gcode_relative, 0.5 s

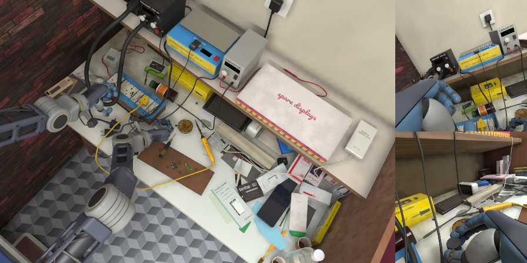R 947 -47 47, 77 36 -53, 42 -91 0, 15, tips 12 22 105, 20 50 106, 5 51 105, -8 36 47. L 804 41 301, 39 -37 -85, -90 -33 -27, 22, tips 13 -15 90, 14 -62 91, 5 -36 62, -9 -33 55. Camera 467 -397 1248, 40 17 -90, 59 -80 11

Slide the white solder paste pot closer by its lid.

T1 G91 G1 X-21.4 Y4.5 Z-3.1 A0.1 B0.0 C-8.9 S0.5
T2 G91 G1 X68.6 Y-50.5 Z-52.1 A19.3 B8.6 C-28.4 S21.4
T2 M100 (thumb) 0.4 -2.5 0.1
T2 M100 (index) -0.3 1.0 0.5
